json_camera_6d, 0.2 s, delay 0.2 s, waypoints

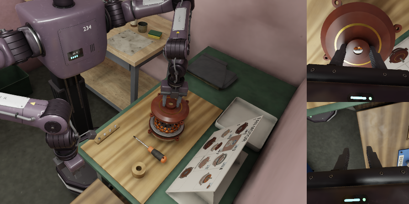R -278 240 781, -8 69 72, 70 56 -45, 39. L 80 7 1006, -8 69 72, 100 6 5, 51. Base. Camera 924, 8 -69 -72
{"right": {"position": [-0.278, 0.240, 0.781], "rotation": [0.711, -0.464, 0.528, 0.698, 0.556, -0.451], "gripper": 0.039}, "left": {"position": [0.080, 0.007, 1.006], "rotation": [0.009, -0.721, 0.693, 0.996, 0.064, 0.054], "gripper": 0.051}, "base": [0.000, 0.000, 0.000]}

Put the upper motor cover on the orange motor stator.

{"right": {"position": [-0.278, 0.239, 0.782], "rotation": [0.710, -0.465, 0.528, 0.699, 0.553, -0.453], "gripper": 0.039}, "left": {"position": [0.078, 0.012, 1.001], "rotation": [0.007, -0.720, 0.694, 0.997, 0.062, 0.053], "gripper": 0.041}, "base": [0.000, 0.000, 0.000]}
